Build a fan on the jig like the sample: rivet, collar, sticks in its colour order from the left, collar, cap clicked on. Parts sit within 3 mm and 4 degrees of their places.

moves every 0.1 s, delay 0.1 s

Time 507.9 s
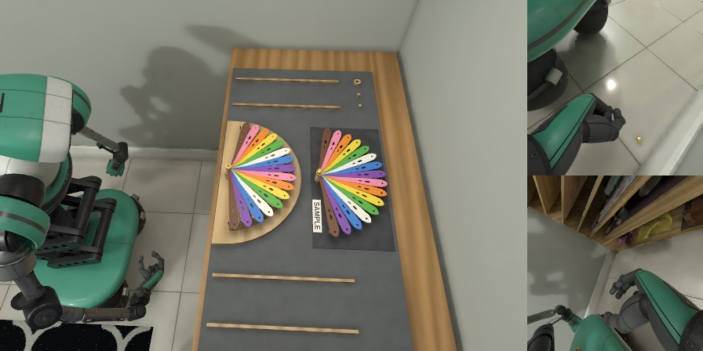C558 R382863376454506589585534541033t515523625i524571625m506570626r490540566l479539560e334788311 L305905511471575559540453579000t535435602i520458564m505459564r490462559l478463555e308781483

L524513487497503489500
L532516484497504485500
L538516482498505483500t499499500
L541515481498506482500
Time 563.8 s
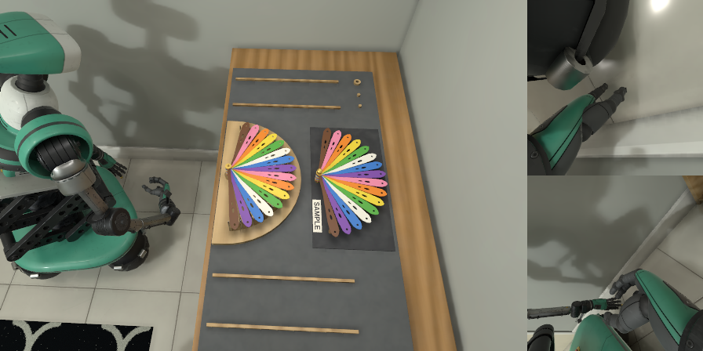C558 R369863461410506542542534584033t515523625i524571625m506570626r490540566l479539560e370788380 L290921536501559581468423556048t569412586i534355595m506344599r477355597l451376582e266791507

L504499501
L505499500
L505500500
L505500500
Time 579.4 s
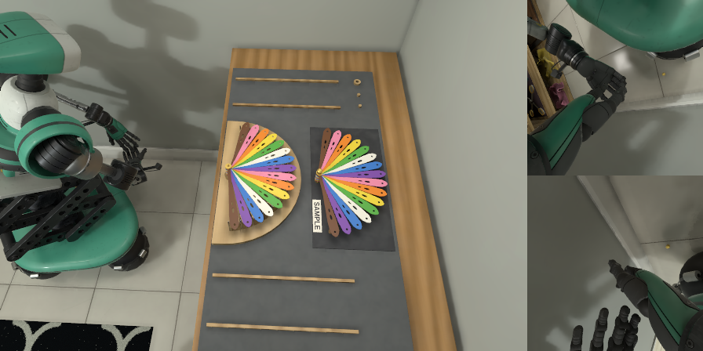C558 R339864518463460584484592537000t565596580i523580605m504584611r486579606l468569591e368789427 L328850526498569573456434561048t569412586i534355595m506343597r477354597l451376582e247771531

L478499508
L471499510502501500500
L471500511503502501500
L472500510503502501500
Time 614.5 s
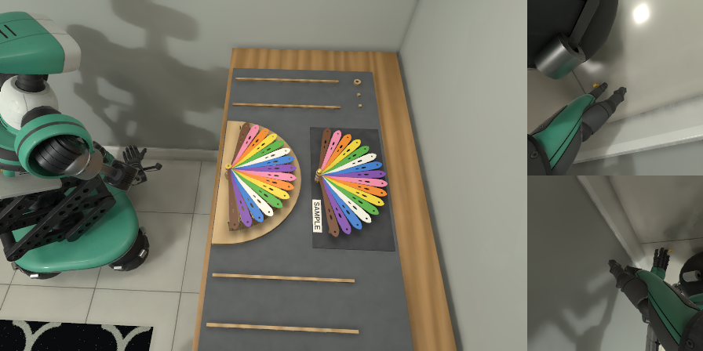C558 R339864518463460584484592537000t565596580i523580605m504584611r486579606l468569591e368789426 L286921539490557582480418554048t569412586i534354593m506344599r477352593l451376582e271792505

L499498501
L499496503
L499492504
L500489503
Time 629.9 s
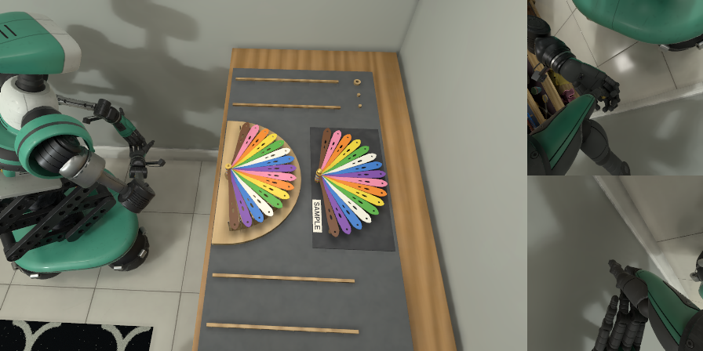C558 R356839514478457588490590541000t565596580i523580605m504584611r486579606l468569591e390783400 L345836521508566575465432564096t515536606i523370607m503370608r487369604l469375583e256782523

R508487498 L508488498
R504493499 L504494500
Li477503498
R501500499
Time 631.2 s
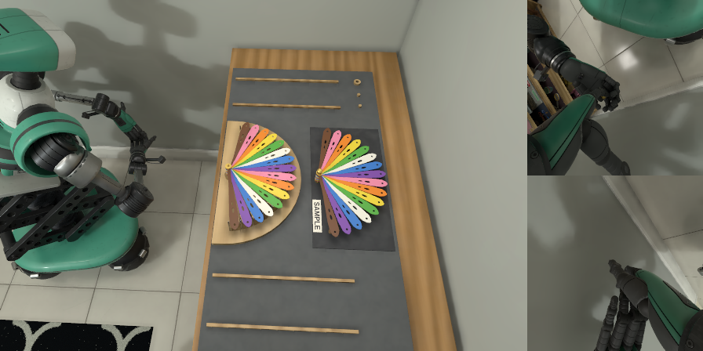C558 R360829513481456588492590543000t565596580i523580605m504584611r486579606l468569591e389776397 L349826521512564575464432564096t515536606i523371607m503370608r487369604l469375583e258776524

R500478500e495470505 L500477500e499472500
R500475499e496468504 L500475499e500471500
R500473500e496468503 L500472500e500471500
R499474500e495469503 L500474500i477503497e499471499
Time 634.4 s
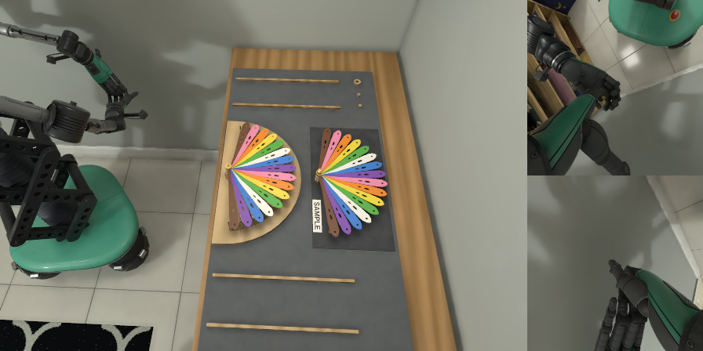C558 R360757513481456588492590543000t565596580i523580605m504584611r486579606l468569591e368689408 L349754521512565575464432564096t515536606i523371607m503370608r487369604l469375583e257692518

R499478500e495477502 L500478500i477502497e500476499
R499479500500500501500e494477503 L500479500e500477499
R500479500e494478502 L500479500e500477499
R500479500e495478502 L499479500e500477499
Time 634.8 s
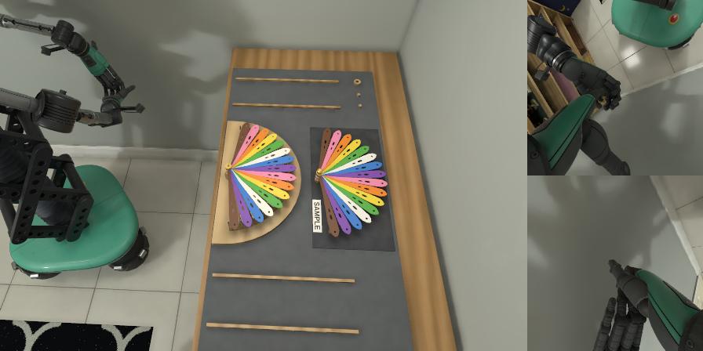C558 R360748513481456588491590543000t565596580i523580605m504584611r486579606l468569591e365679409 L348746521512565575464432564096t515536606i523370607m503370608r487369604l469375583e257683517

R500479500e495478502 L500479500e500477500
R499480499e495478502 L500479499e501477500
R499481499e494478502 L500480500e501477499
R500483500e491480504 L500483500e501477499
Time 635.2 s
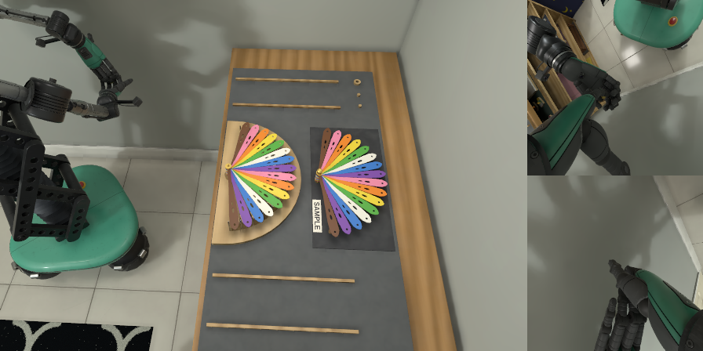C558 R359740513481456588491590543000t565596580i523580605m504584611r486579606l468569591e363671410 L348737521512565575464432564096t515536606i523370607m503370608r487369604l469375583e257674517

R500486500e488482506 L499486500e501479498
R500489500e492486504 L500489500e501484499
R500493500e497491501 L500493500e501490500
Re501497500 L500497500e500496501
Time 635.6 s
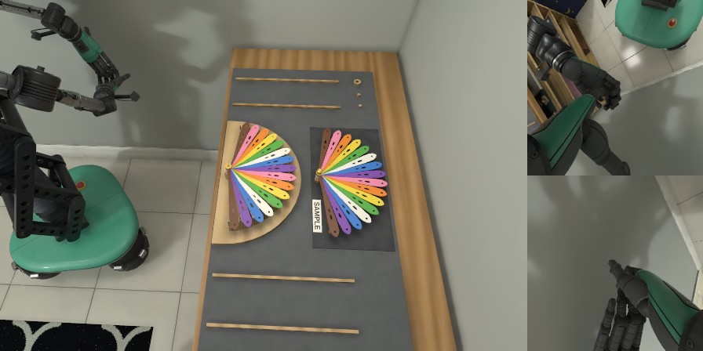C558 R360734513481456588491590543000t565596580i523580605m504584611r486579606l468569591e360665412 L348732521512565575464432564096t515536606i523370607m503370608r487369604l469375583e257667517

Le500499501
hold
hold
hold
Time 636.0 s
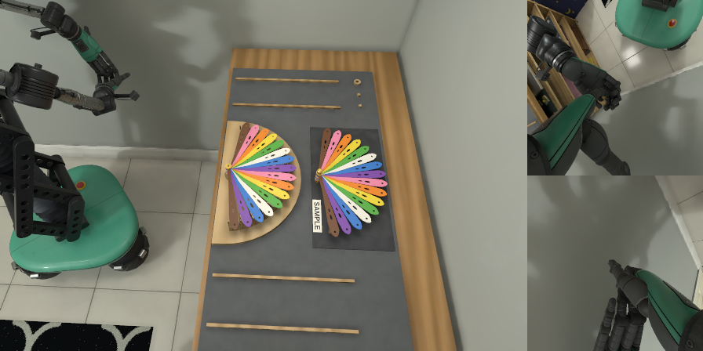C558 R359734513481456588491590543000t565596580i523580605m504584611r486579606l468569591e359665412 L348732521512565575464432564096t515536606i523370607m503370608r487369604l469375583e257666517

R500497500 L500497499500501501500i477503497m522503501
R502495500 L501495500
R504489500500502500500 L504489500500501500500
R506483500 L506483501500502500500
R508474500501503500500 L509474500501503500500m522503500
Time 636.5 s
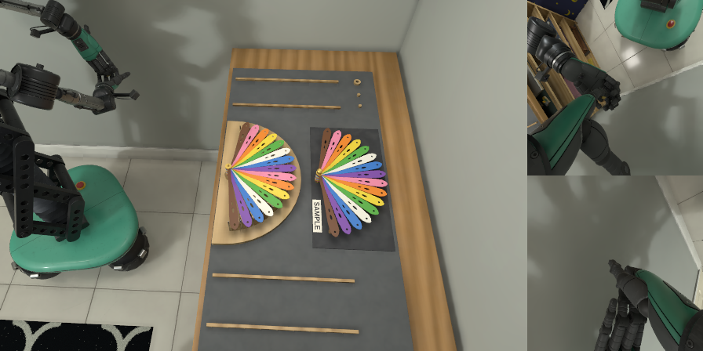C558 R360732513483456588492590543000t565596580i523580605m504584611r486579606l468569591e365663409 L349729521513565575466432565096t515536606i523371607m503369609r487369604l469375583e258666518

R510469499501504500500 L511469501501504500500
R511465499501504500500 L513466501501504500500m522503499
R511465500501504500500 L513465501501504500500
R511464500502504500500 L513464500501504500500
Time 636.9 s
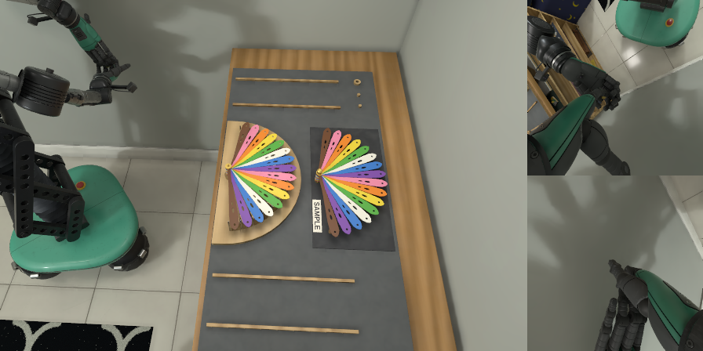C558 R365719513487455589494590544000t565596580i523580605m504584611r486579606l468569591e374658399 L354717521517564575469431566096t515536606i523371607m503370608r487369604l469375583e262663521

R511465500502504500500 L512465501501504501500
R512465500501504500500 L512465501501504501500
R511466500501504500500 L513465501502504500500
R511466499502504500500 L513465501502504500500i477502496
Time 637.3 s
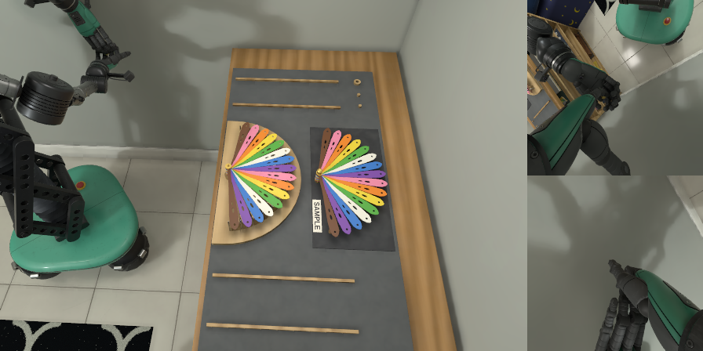C558 R369705513493454589496589546000t565596580i523580605m504584611r486579606l468569591e378655391 L359702522521563575474430566096t515536606i523370607m503370608r487369604l469375583e267660524

R510468499502504500500 L512467501501504500500
R509472500501504500500 L510472501501503500500
R507478500501503500500 L508478501501503501500
R504486500501502500500 L505486501m522504500
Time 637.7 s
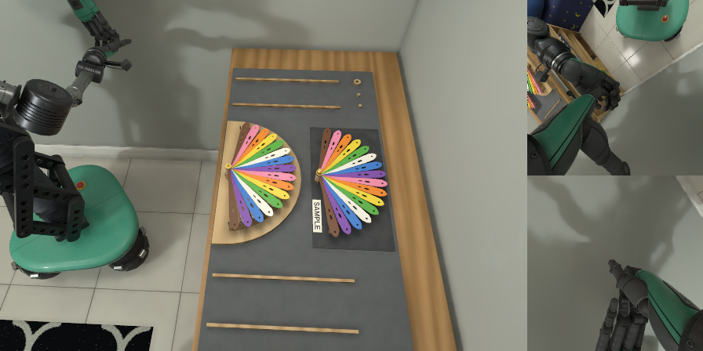C558 R373693513498453588499588547000t565596580i523580605m504584611r486579606l468569591e379655384 L364690522525562575477429566096t515536606i523370607m503369608r487369604l469375583e273658525

R502492500 L503492500500501500500i477503497
R501497501
R500499500
hold
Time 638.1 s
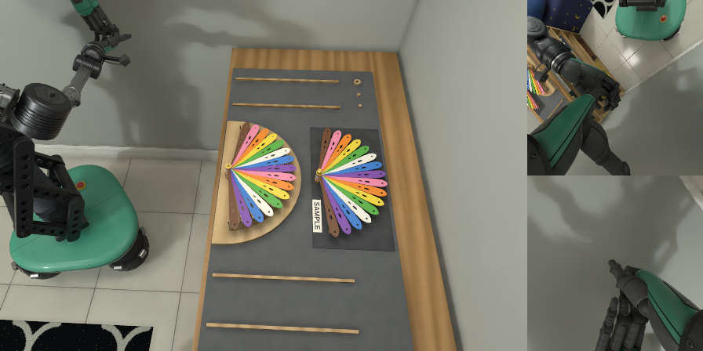C558 R374690513499452588499588548000t565596580i523580605m504584611r486579606l468569591e379655384 L365687522526562574479429567096t515536606i523371607m503370608r487369604l469375583e274657526

hold
B500500499
Lm522503500 B503498492
Li476502497 B507495480
B512491464
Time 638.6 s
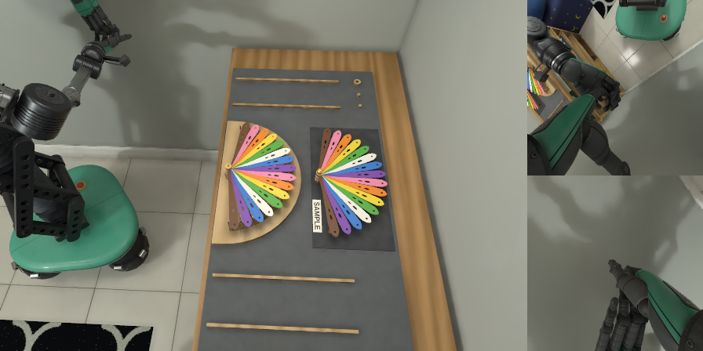C558 R376690512500452588500588548000t565596580i523580605m504584611r486579606l468569591e379655381 L367687521527562574479429567096t515536606i523371607m503370608r487369604l469375583e278657526

L503500500 B517487450
B521483438
R503500499 B524481430
B525480424
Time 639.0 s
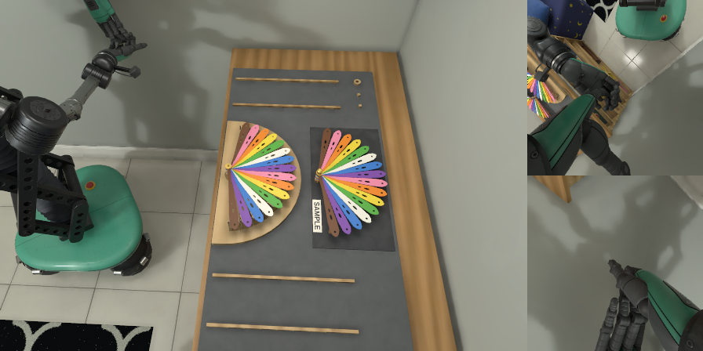C558 R397690497513452587507588547000t565596580i523580605m504584611r486579606l468569591e381655366 L389687508538562569490429569096t515536606i523370607m503369608r487369604l469375583e304657526

B525479423
B524479425
B522481430
B520484438
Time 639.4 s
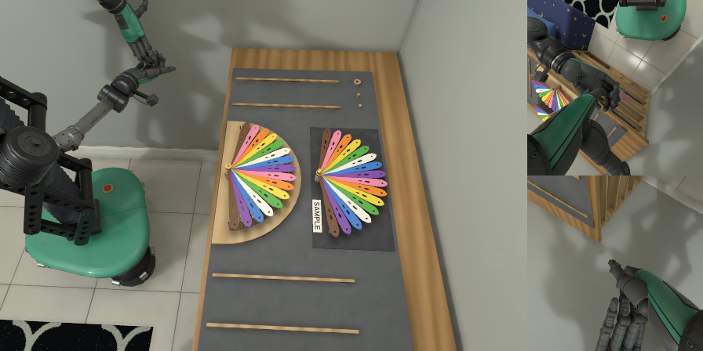C558 R423690471531452582517588545000t565596580i523580605m504584611r486579606l468569591e379655347 L417687483551562560505429570096t515536606i523370607m503369608r487369604l469375583e337657519

B517487450
Li477503497m522504501 B512491464
B507495479
B503498492
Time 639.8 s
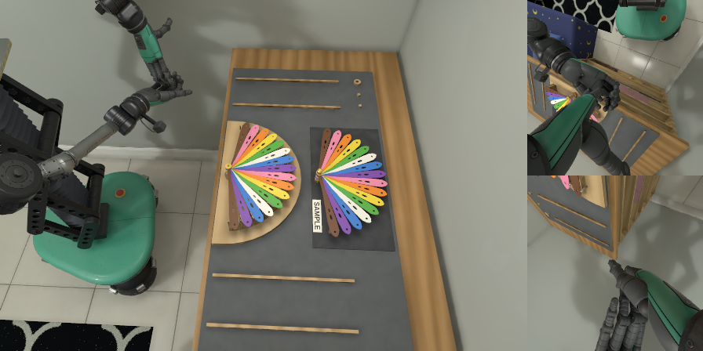C558 R435691452542452577522588542000t565596580i523580605m504584611r486579606l468569591e376655337 L432687465559562552514428568096t515536606i523370607m503369608r487369604l469375583e354657512

B505500498
B510500498
Lm522504500 B517500495
B523499493
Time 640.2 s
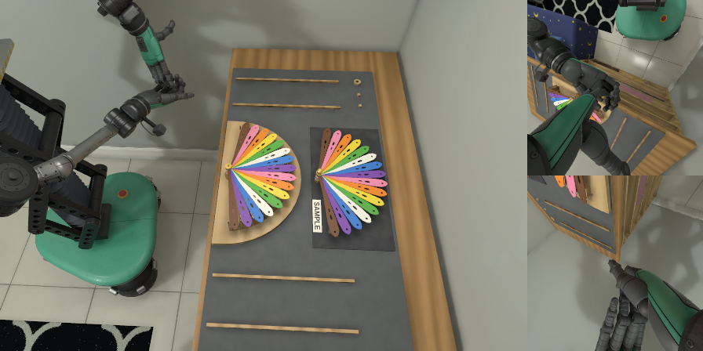C558 R437690451542452577523588542000t565596580i523580605m504584611r486579606l468569591e379655337 L433687464560561552514429568096t515536606i523371607m503370609r487369604l469375583e358657513

B529499491
B533498490
Lm522503499 B536498489
B539498488
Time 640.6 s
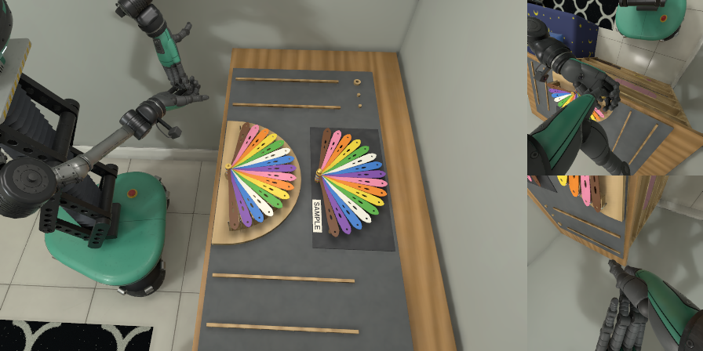C558 R451690449544452576524588541000t565596580i523580605m504584611r486579606l468569591e389655336 L448687462561562550516429568096t515536606i523371607m503370609r487369604l469375583e374657512

B542499487
B544499486
B544498486
B544498487
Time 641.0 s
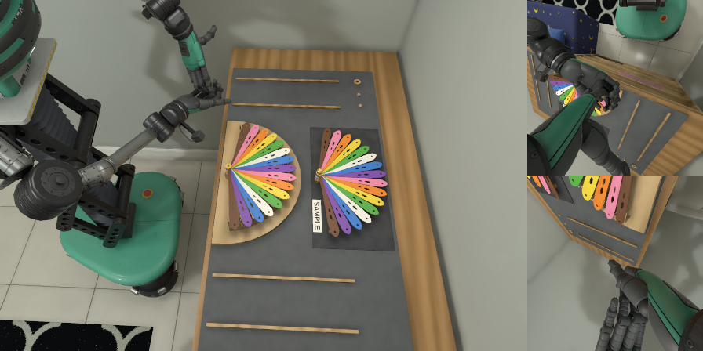C558 R469690445547452574526588540000t565596580i523580605m504584611r486579606l468569591e403655335 L466687458563562548519429567096t515536606i523370607m503370608r487369604l469375583e395657511

B542498487
B540498487
Lm522503500 B537498488
B534499490
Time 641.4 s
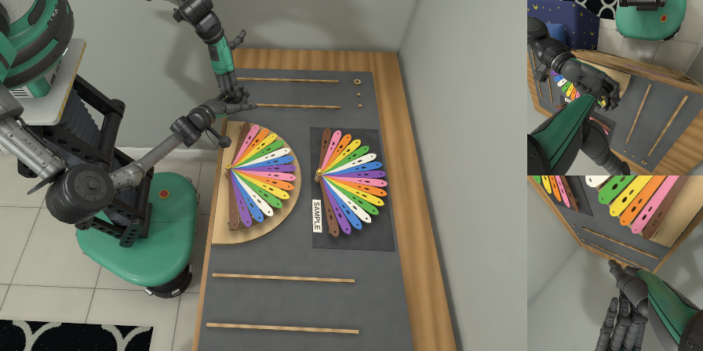C558 R487690440550452572527588539000t565596580i523580605m504584611r486579606l468569591e417655332 L485687453564562545521429567096t515536606i523370607m503370608r487369604l469375583e415657509

Li477502496 B530499491
B525499492
B519499494
B513500496
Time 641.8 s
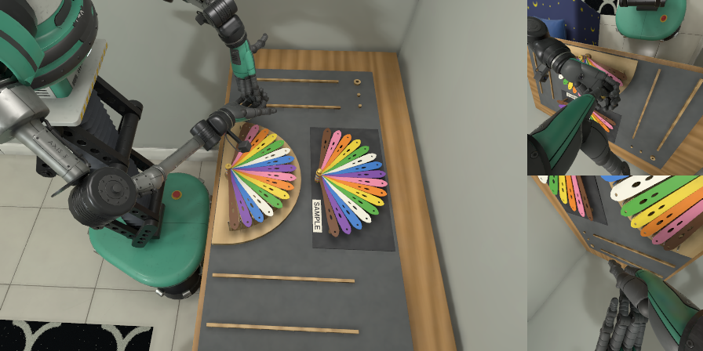C558 R499690437552452571528588539000t565596580i523580605m504584611r486579606l468569591e425655331 L498687450565562544523429566096t515536606i523370607m503370608r487369604l469375583e427657508

hold
hold
Li476502497
hold
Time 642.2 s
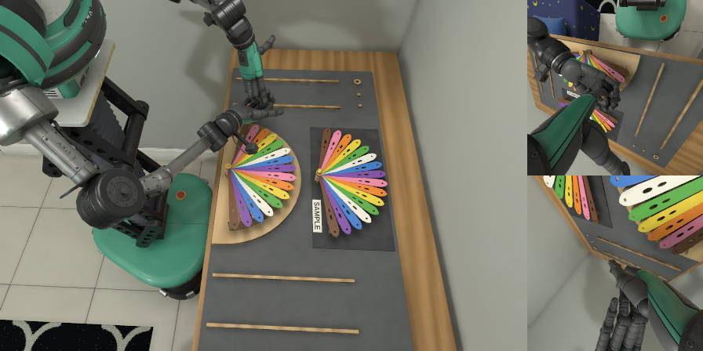C558 R501690436552452571528588539000t565596580i523580605m504584611r486579606l468569591e427655331 L500687450566562543523429566096t515536606i523370607m503370608r487369604l469375583e429657508

hold
hold
hold
hold
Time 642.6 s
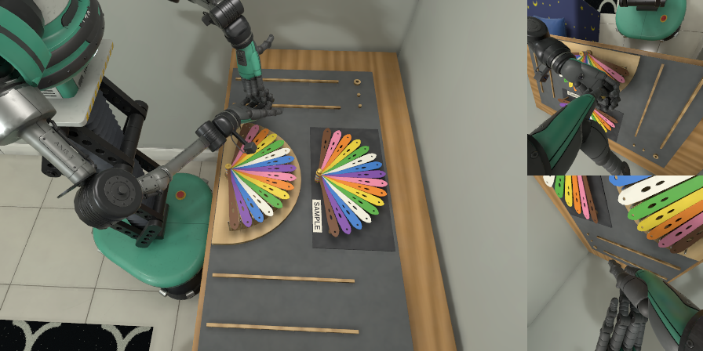C558 R501690436552452571528588539000t565596580i523580605m504584611r486579606l468569591e427655331 L500687450566562543523429566096t515536606i523370607m503369608r487369604l469375583e429657508

hold
L499487500i477503497
L500475501
L503470504
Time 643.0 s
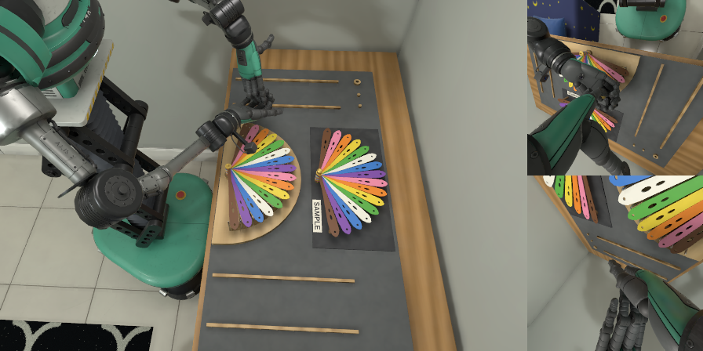C558 R501690436552452571528588539000t565596580i523580605m504584611r486579606l468569591e427655331 L499684450566561543523429566096t515536606i523370607m503369608r487369604l469375583e430656508

L508476511
L519488523499504501500
L530501535499509501500m522504500
L536508542498511501500
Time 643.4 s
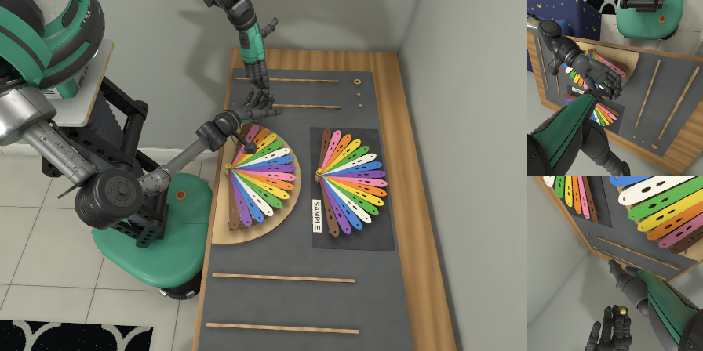C558 R501690436552452571528588539000t565596580i523580605m504584611r486579606l468569591e427655331 L505677456567563540526429566096t515536606i523370607m503369608r487369604l469375583e431652512

L536511542498511501500
L530520538499510500500
L524529533501509499500
L519535531502508498500
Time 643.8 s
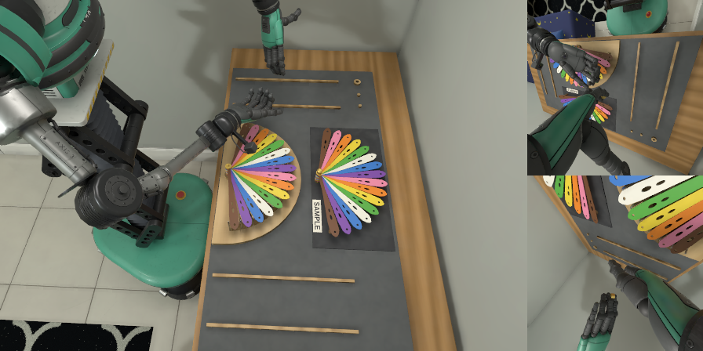C558 R501690437552452571528588539000t565596580i523580605m504584611r486579606l468569591e427655331 L518683472571564529537431562096t515536606i523370607m503370608r487369604l469375583e429649518

L518535530502508498500
L518535531502508498500
L518535529503508498500
L513534520502506498500
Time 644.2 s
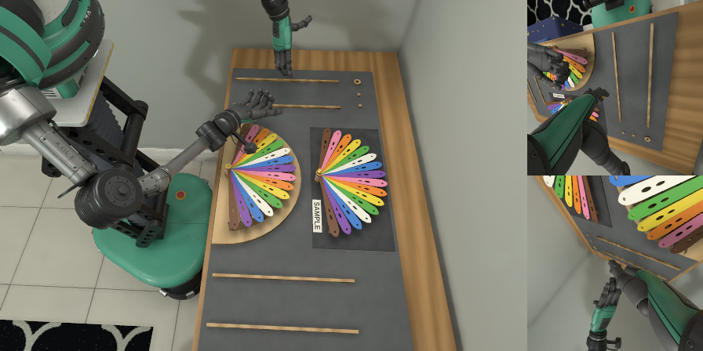C558 R501690436552452571528588539000t565596580i523580605m504584611r486579606l468569591e427655331 L526698484576561523541428556096t515536606i523370607m503370608r487369604l469375583e427650519

L508532510501505499500i477503496
L504529504
L503527503501502500500
L503524503501502499500
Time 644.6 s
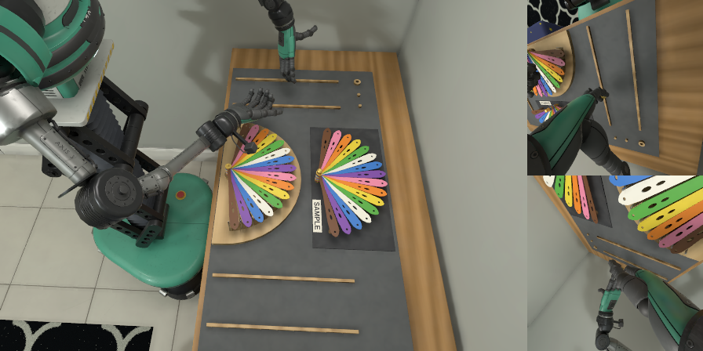C558 R501690436552452571528588539000t565596580i523580605m504584611r486579606l468569591e427655331 L530711488578560519544427552096t515536606i523371607m503370608r487369604l469375583e428652516

L503520502501502499500
L502515502
L501510501500501500500
L501505500i477502497m522503500
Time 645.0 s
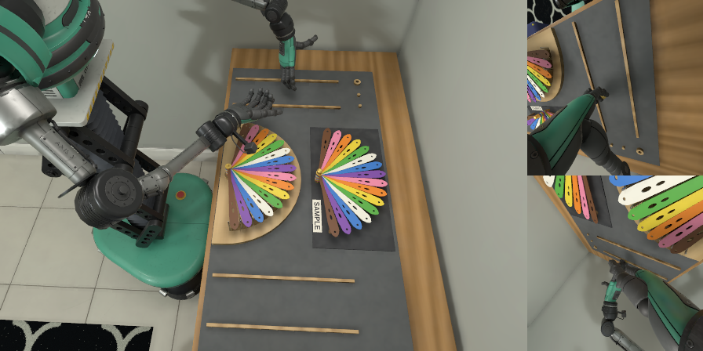C558 R501690436552452571528588539000t565596580i523580605m504584611r486579606l468569591e427655331 L531718489579559518544426550096t515536606i523371607m503370608r487369604l469375583e429653513

L500502500
hold
Li476502497
hold
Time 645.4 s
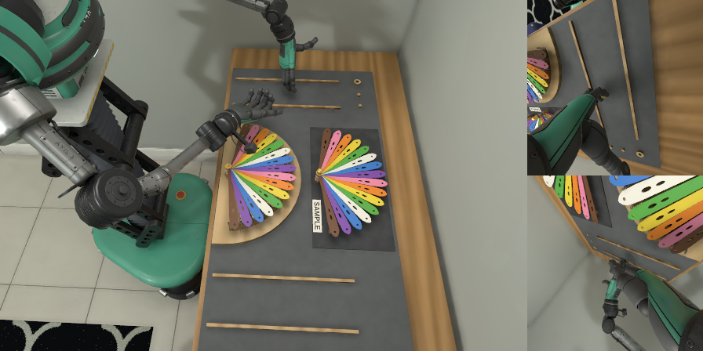C558 R501690436552452571528588539000t565596580i523580605m504584611r486579606l468569591e427655331 L531719489579559517545426550096t515536606i523371607m503370608r487369604l469375583e429654513

hold
hold
L499499500
hold
hold
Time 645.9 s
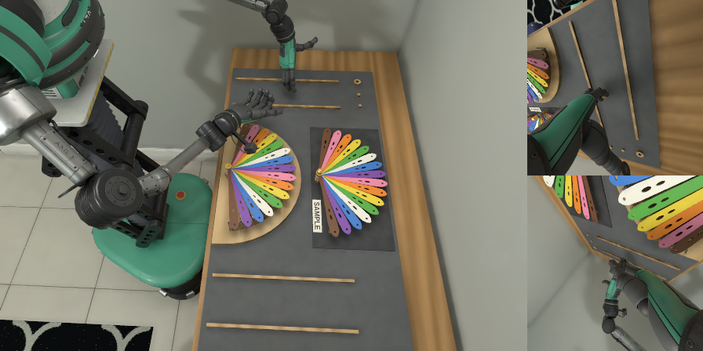C558 R501690436552452571528588539000t565596580i523580605m504584611r486579606l468569591e427655331 L531719489579559517545426550096t515536606i523370607m503369608r487369604l469375583e428653513

hold
L501501500500500502500
L502502500499500504500
L504505501498500506500
L505507501497500509500
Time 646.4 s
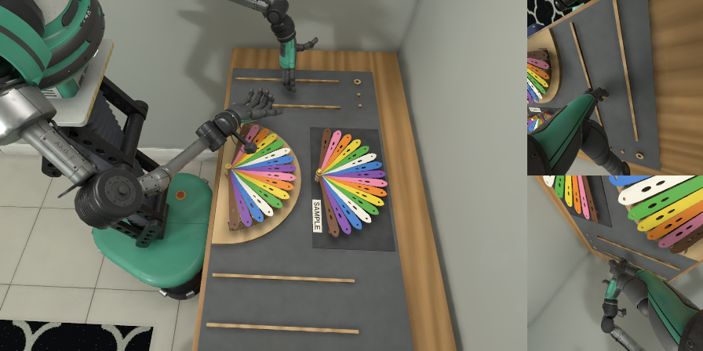C558 R501690436552452571528588539000t565596580i523580605m504584611r486579606l468569591e427655331 L531720490576562517547428551096t515536606i523370607m503369608r487369604l469375583e431653511

L505509501497500510500i477503497
L505508501497500510500
L504507501498501508500
L503504500499500505500
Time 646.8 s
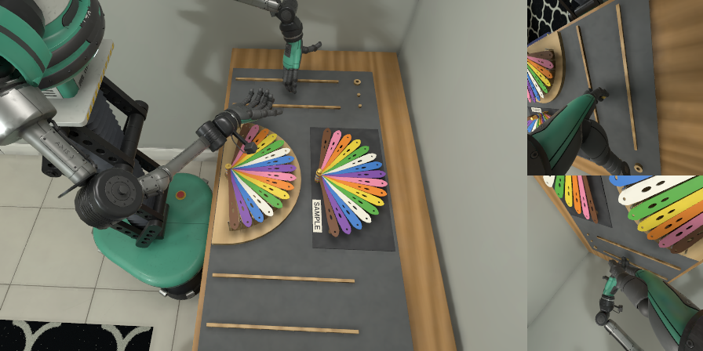C558 R501690436552452571528588539000t565596580i523580605m504584611r486579606l468569591e427655331 L533724490567573514556437554096t515536606i523370607m503370608r487369604l469375583e439650503

L501502500500500503500
hold
hold
hold
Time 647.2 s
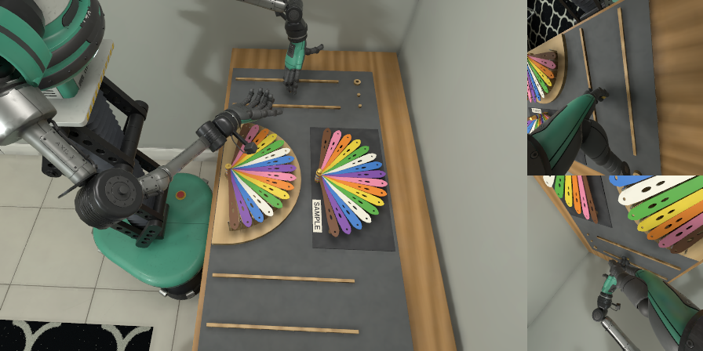C558 R501690436552452571528588539000t565596580i523580605m504584611r486579606l468569591e427655331 L533725490565575513559440553096t515536606i523370607m503370608r487369604l469375583e440649501

L500502500i477502496
L500504500
L500505500
L500503500
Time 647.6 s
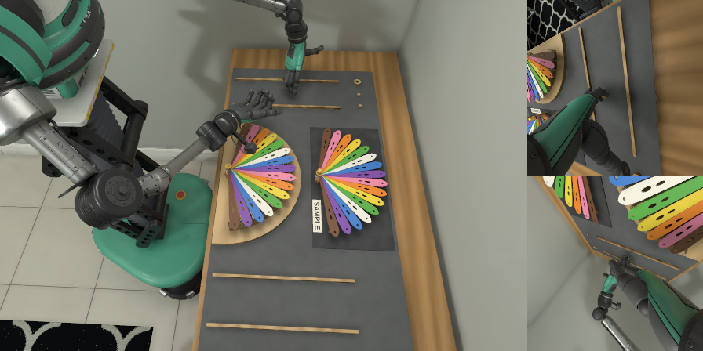C558 R501690436552452571528588539000t565596580i523580605m504584611r486579606l468569591e427655331 L534726490565575514559439554096t515536606i523370607m503370608r487369604l469375583e441649500

L500502500
hold
L499501500
hold
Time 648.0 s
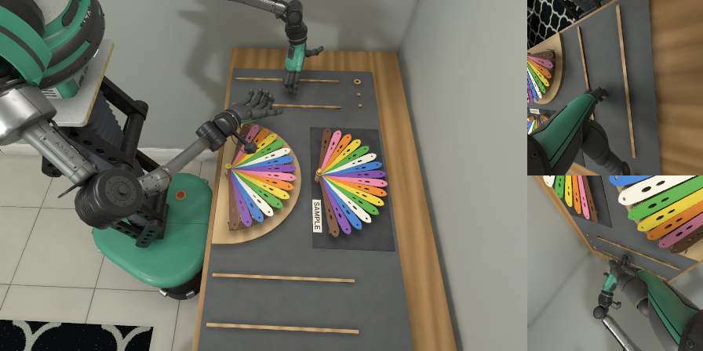C558 R501690436552452571528588539000t565596580i523580605m504584611r486579606l468569591e427655331 L534727490565575514559439553096t515536606i523370607m503370608r487369604l469375583e441649500

Li477502497
hold
Li498500500m501500500
Lt513491507i500497498m501498500
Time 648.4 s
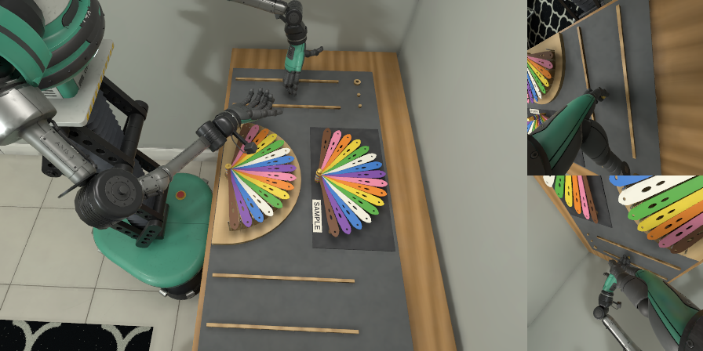C558 R501690436552452571528588539000t565596580i523580605m504584611r486579606l468569591e427655331 L533727490565575514559439553096t515536606i523370607m502369608r487369604l469375583e441649500

Lt544461513i503494496m502491500r499496499l499500500
Lt560424501i507487490m503481495r496493498l494500500
Lt543398478i507487489m503480492r492487493l490500500
Lt514417470i504492493m503484490r492489493l487501499
